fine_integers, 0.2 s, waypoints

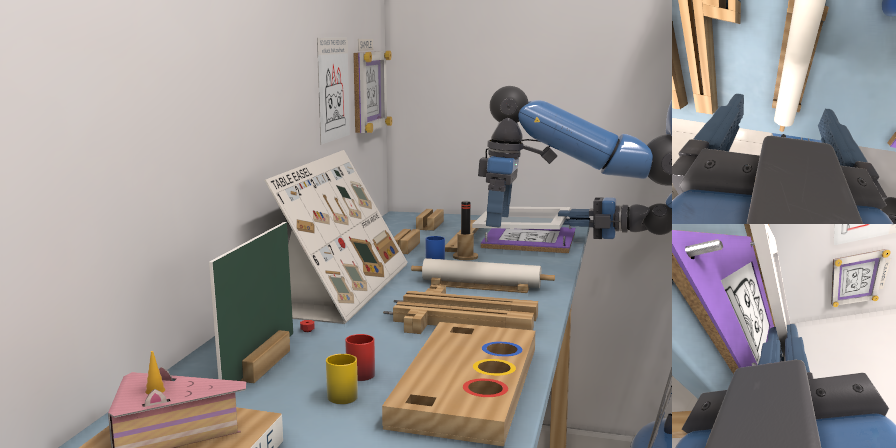R 427 -153 65, 100 -5 -4, 4 1 100, 9. L 525 272 155, 8 1 -100, 0 -100 -1, 94. Base. Camera 280 1884 505, 34 -92 -22, -94 -34 -3
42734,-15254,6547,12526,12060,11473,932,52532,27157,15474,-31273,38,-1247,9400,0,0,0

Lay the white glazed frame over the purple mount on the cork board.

41299,-15073,5600,12020,11960,12156,0,52531,27167,15473,-31275,38,-1247,9400,-14,5,1
